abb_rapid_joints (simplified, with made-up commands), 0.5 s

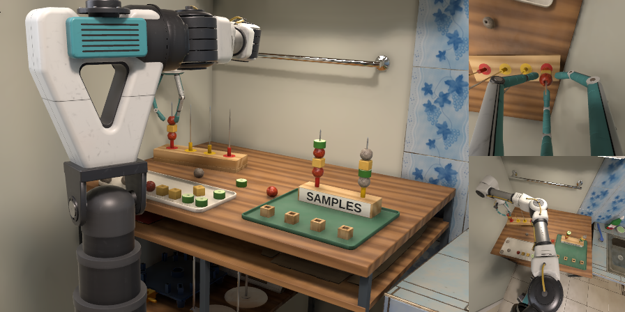R joints 87 55 -80 73 85 -94 16, 653 -499 142, 0 0 -100, 100 1 0, 41, tips 0 -27 200, 23 13 199, -23 13 199. Torso joints 326. Base. Camera -958 381 501, 79 -56 -26, -57 -82 2
MoveAbsJ [87.4,55.3,-80.0,72.6,84.7,-94.0,16.5], v10, fine, tool0;
g_MoveTo 41.1;
Set_thumb [0.0,-27.4,199.7];
Set_index [23.4,13.2,199.2];
Set_middle [-23.2,13.1,199.1];
Set_torso [326.4];
Set_base [0.0,0.0,0.0];

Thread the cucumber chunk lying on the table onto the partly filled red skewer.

MoveAbsJ [89.0,63.7,-77.0,88.1,87.3,-99.2,23.6], v150, fine, tool0;
g_MoveTo 43.0;
Set_thumb [0.0,-27.4,199.8];
Set_index [23.9,13.7,199.1];
Set_middle [-24.2,14.1,200.0];
Set_base [0.1,0.0,0.0];
